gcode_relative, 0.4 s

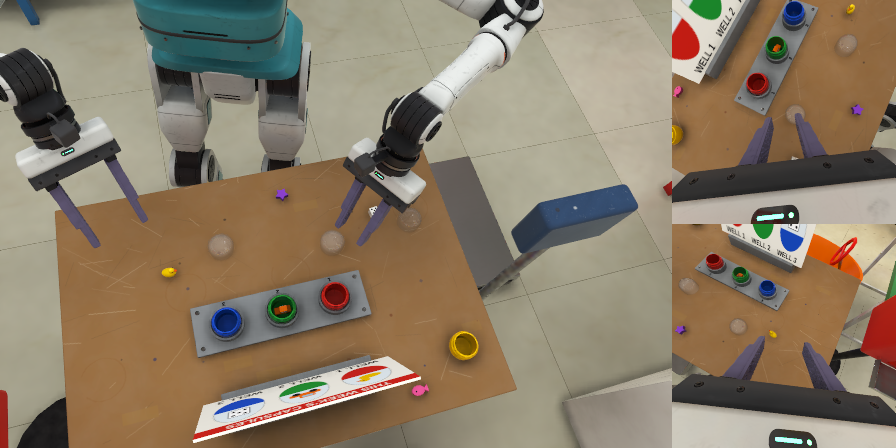R 510 -92 141, 43 34 -84, 62 -78 0, 71. L 453 300 81, 32 -24 -92, -62 -79 0, 41. Base. Camera 835 212 925, -42 6 -91, -5 99 9

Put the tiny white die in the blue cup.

T2 G91 G1 X-39.4 Y27.7 Z-8.7 A-3.3 B-4.2 C-15.6 S41.0
